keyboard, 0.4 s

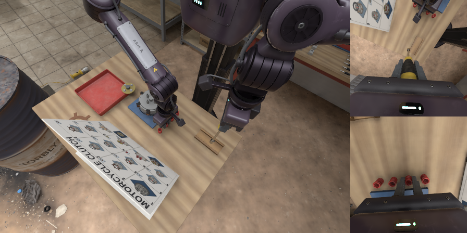R -15 680 324, 0 100 0, -65 0 -76, 19. L 159 397 197, 1 100 0, 36 0 93, 29. Base. Camera 1539, 4 88 47, 100 -4 0

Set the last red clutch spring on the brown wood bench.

R> z14 L> x29
